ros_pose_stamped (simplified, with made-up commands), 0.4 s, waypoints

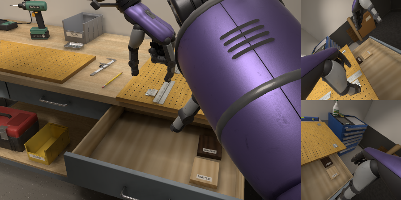R 680 -220 1022, -5 25 -97, 96 -27 -11, 168, tips 26 -19 216, 37 182 218, 7 183 219, -22 184 213, -49 181 180. L 700 163 989, 0 1 -100, -69 73 0, 66, tips 26 -18 219, 26 -144 219, 11 -76 130, -17 -70 116, -38 -68 104. Camera 287 -596 1400, 41 75 -52, 89 -46 4
right_pose: {position: {x: 0.6803, y: -0.2201, z: 1.0221}, orientation: {x: -0.793, y: -0.595, z: -0.058, w: 0.116}}
right_gripper: {position: 0.1680}
right_thumb: {thumb_x: 0.0263, thumb_y: -0.0185, thumb_z: 0.2162}
right_index: {index_x: 0.0368, index_y: 0.1824, index_z: 0.2183}
right_middle: {middle_x: 0.0070, middle_y: 0.1831, middle_z: 0.2193}
right_ring: {ring_x: -0.0219, ring_y: 0.1838, ring_z: 0.2128}
right_little: {little_x: -0.0491, little_y: 0.1808, little_z: 0.1800}
left_pose: {position: {x: 0.6999, y: 0.1629, z: 0.9889}, orientation: {x: -0.369, y: 0.929, z: 0.004, w: 0.004}}
left_gripper: {position: 0.0659}
left_thumb: {thumb_x: 0.0259, thumb_y: -0.0179, thumb_z: 0.2191}
left_index: {index_x: 0.0264, index_y: -0.1438, index_z: 0.2194}
left_middle: {middle_x: 0.0108, middle_y: -0.0762, middle_z: 0.1297}
left_ring: {ring_x: -0.0173, ring_y: -0.0703, ring_z: 0.1156}
left_little: {little_x: -0.0377, little_y: -0.0683, little_z: 0.1039}

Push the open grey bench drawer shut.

right_pose: {position: {x: 0.6497, y: -0.2446, z: 1.0022}, orientation: {x: -0.843, y: -0.492, z: -0.082, w: 0.201}}
right_thumb: {thumb_x: 0.0262, thumb_y: -0.0185, thumb_z: 0.2162}
right_little: {little_x: -0.0491, little_y: 0.1807, little_z: 0.1800}
left_pose: {position: {x: 0.6840, y: 0.1788, z: 1.0232}, orientation: {x: -0.367, y: 0.930, z: 0.011, w: -0.003}}
left_gripper: {position: 0.0657}
left_thumb: {thumb_x: 0.0259, thumb_y: -0.0189, thumb_z: 0.2181}
left_index: {index_x: 0.0264, index_y: -0.1453, index_z: 0.2197}
left_middle: {middle_x: 0.0107, middle_y: -0.0763, middle_z: 0.1299}
left_ring: {ring_x: -0.0174, ring_y: -0.0706, ring_z: 0.1157}
left_little: {little_x: -0.0373, little_y: -0.0683, little_z: 0.1038}
